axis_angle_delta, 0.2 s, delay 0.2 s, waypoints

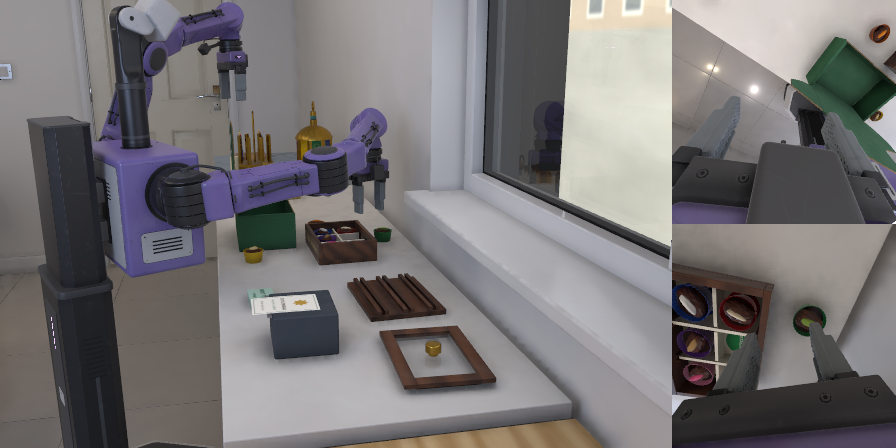R 613 -91 95, 0 0 -100, 100 1 0, 55. L 441 333 369, 0 0 -100, 0 -100 0, 94. Base. Camera -405 -1520 509, 52 81 -25, 84 -54 -2

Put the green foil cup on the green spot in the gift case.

right position: 1.4 -0.4 -0.4; rotation: 0.00 0.01 1.00 21.2
left position: 0.0 0.0 0.0
base: 0.0 0.0 0.0
